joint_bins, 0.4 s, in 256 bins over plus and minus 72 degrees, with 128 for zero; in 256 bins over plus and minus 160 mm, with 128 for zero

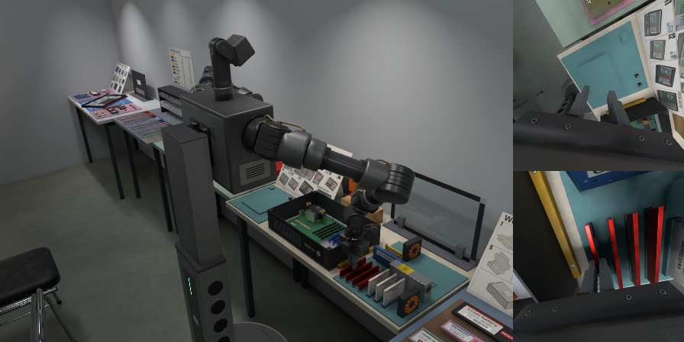R joints 66 46 -118 108 -50 -29 -36, 353 -325 36, 0 0 -100, 3 -100 0, 5. L joints 101 59 -124 129 -67 -11 -150, 372 373 232, 0 0 -100, 80 -61 0, 33. Torso joints 881. Base. Camera -601 -1277 1054, 46 78 -42, 84 -53 -7

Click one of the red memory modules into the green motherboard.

138 132 130 142 115 129 140 1 128 128 128 128 128 128 128 78 128 128 128 128
